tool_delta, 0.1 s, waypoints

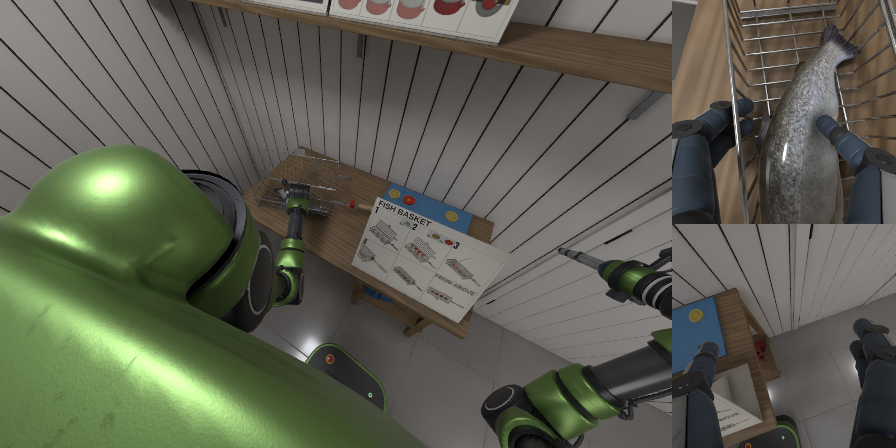R 613 491 206, 49 74 46, 68 0 -73, 126, tips 0 -75 146, 12 74 147, -12 74 147. L -217 794 681, -51 82 25, 46 1 89, 61, tips 0 41 145, 12 -37 146, -12 -37 146. Base. Camera 1733, 0 82 57, 100 0 0

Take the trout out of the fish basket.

R500499500500500500500t500500500i500500500m500500500 L499497504501500500472t500485497i500514498m500512498 B500500500
